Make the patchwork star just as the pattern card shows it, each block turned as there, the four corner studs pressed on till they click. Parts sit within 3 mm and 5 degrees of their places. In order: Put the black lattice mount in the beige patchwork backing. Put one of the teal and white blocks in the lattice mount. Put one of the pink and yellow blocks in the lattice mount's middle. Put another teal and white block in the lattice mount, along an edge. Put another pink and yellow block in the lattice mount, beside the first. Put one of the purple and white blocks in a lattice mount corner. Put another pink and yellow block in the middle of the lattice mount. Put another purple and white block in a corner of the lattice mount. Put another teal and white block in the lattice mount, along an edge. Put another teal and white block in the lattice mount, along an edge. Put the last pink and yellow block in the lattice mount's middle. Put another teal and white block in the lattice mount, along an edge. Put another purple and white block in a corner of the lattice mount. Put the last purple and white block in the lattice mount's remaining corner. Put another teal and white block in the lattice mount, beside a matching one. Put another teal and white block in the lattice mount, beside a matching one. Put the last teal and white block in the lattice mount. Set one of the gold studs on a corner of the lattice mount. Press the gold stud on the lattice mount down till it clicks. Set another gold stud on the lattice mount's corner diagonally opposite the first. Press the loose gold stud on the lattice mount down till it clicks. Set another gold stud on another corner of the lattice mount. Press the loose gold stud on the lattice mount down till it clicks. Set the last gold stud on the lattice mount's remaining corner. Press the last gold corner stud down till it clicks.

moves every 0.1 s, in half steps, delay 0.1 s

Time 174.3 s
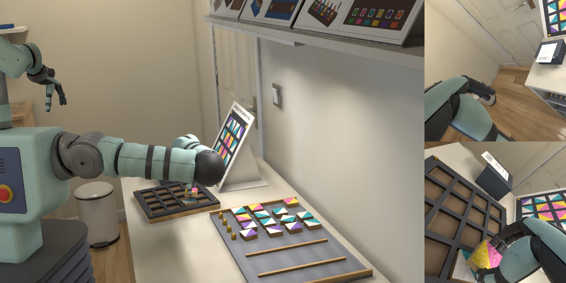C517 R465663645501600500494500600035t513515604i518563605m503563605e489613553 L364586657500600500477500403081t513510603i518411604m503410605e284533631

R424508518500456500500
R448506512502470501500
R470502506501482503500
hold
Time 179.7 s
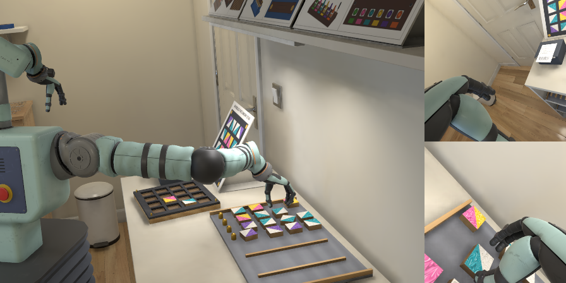C517 R541667614500600501597500523042t512512605i518566605m503566605e489605540 L364586657500600500477500403081t513510603i518411604m503410605e284533631

R501520498
R499522497
R496518499
R496508499500498500500
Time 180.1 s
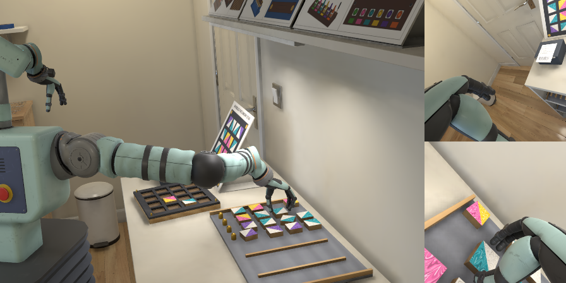C517 R541673614500600500597500523044t512511605i518568605m503568605e489609541 L364586658500600500477499403081t513510603i518411604m503410605e284533631

hold
hold
hold
Rt500505500i500495500m500495500
hold
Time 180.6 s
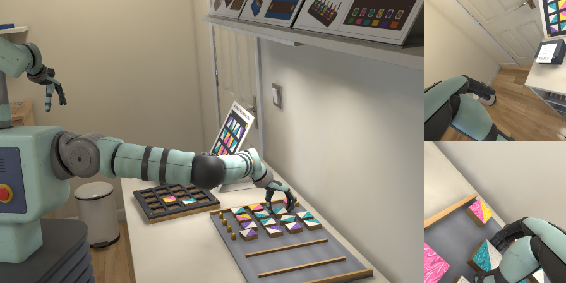C517 R541673614500600500597500524043t512512605i518567605m503567605e489610541 L364586657500600500477499403081t513510603i518411604m503410605e284533631

Rt500505500i500495500m500495500
Rt501500500i500499500m500499500
Rt501505499i500497499m500498499
Rt501511498i500494499m500497499
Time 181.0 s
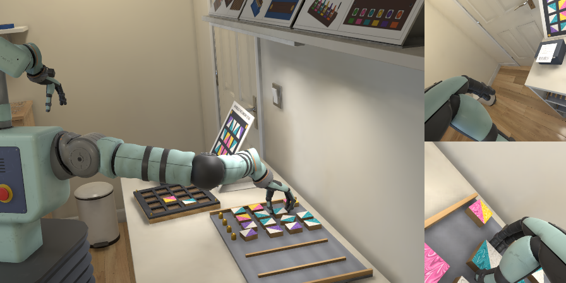C517 R541673614500600500597500524038t513514605i518564605m503564605e489610541 L364586657500600500477499403081t513510603i518411604m503410605e284533631

Rt500515498i500492499m500496499
Rt500514498
R498490499i499491499m500494499
R498476499i499490498
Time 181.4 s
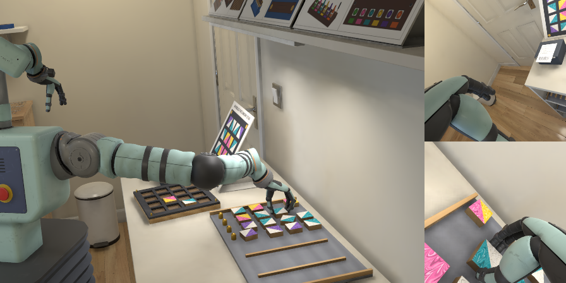C517 R541673614500600500597500524035t513516605i518564605m503564605e489609541 L364586657500600500477499403081t513510603i518411604m503410605e284533631

R490464505501500498500
R475460514
R454462531500498500500
R430466554
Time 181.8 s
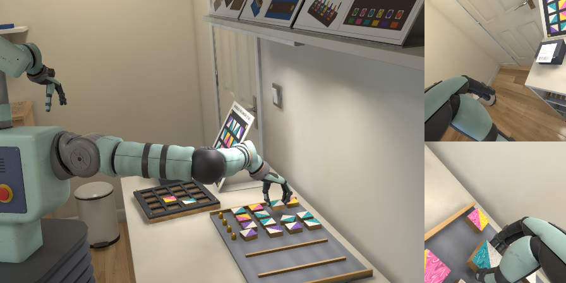C517 R536665618500600500597500525035t513515605i517563605m503563605e490605542 L364585657500600500477500403081t513510603i518411604m503410605e284533631

R413472569500496500500
R405480575500494500500
R402488576
R402492576500496500500
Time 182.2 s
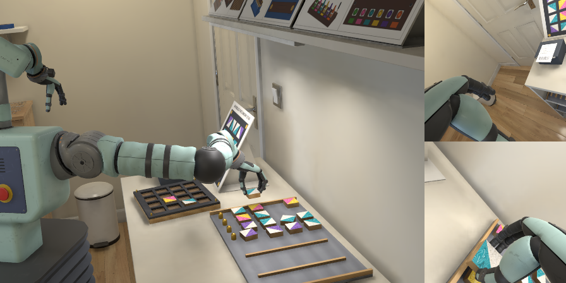C517 R516662634501600500596499527035t513515605i517563605m503563605e490611553 L364586658499600500477499403081t513510603i518411604m503410605e284533631

R402496576502494501500
R402498576501494503500
R402502576499494502500
R402506576
